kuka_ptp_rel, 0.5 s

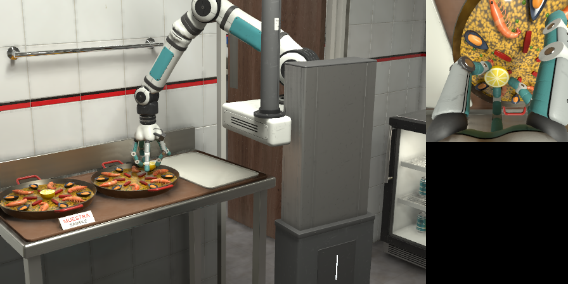R joints -33 53 93 0 34 -11, 534 313 83, 0 -1 -100, 71 70 0, 46, tips 0 -30 147, 106 -35 135, 18 25 147, -19 26 147, -105 -34 136. Torso joints 889. Base. Camera -1373 1090 705, 85 -46 -26, -48 -88 0

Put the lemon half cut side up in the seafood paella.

PTP_REL {A1 -4.98, A2 3.15, A3 -6.33, A4 0.04, A5 3.16, A6 4.96}
GRIP(31.3)
